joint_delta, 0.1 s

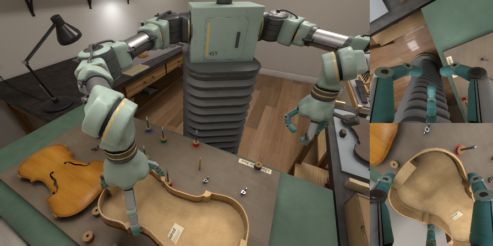R joints 83 38 -81 64 -134 112 99, 616 -325 973, 0 -1 -100, 34 94 0, 142, tips 0 -84 145, 72 41 146, -73 41 145. L joints 82 44 -82 114 -133 116 5, 453 199 984, 0 0 -100, 90 -44 0, 38, tips 0 27 133, 24 -13 132, -23 -13 133. Torso joints 413. Base. Camera 869 -219 1392, -78 6 -62, 8 100 0

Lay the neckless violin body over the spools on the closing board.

R475599518697492509591494t500525506i461480507m540479507 L500500500501500500501499t500500500i500500500m500500500 B500500500
